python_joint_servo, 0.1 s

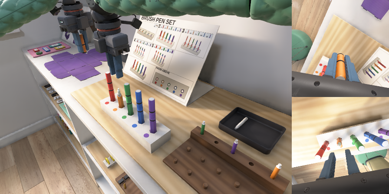R joints 112 0 -92 93 -69 87 -78, 605 301 188, 0 0 -100, -18 -98 0, 24. L joints 104 76 -81 110 100 -109 132, 644 520 217, 0 0 -100, 99 11 0, 17. Torso joints 486. Camera 277 -102 435, 62 55 -56, 63 -78 -6
right.servo_j([1.949, 0.003, -1.605, 1.615, -1.199, 1.520, -1.363])
right.gripper.move(0.024)
left.servo_j([1.812, 1.321, -1.421, 1.913, 1.752, -1.908, 2.302])
left.gripper.move(0.017)
torso.move(0.486)

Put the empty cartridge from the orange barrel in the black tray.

right.servo_j([1.946, 0.001, -1.607, 1.616, -1.206, 1.512, -1.359])
left.servo_j([1.813, 1.321, -1.421, 1.915, 1.751, -1.908, 2.304])
left.gripper.move(0.011)
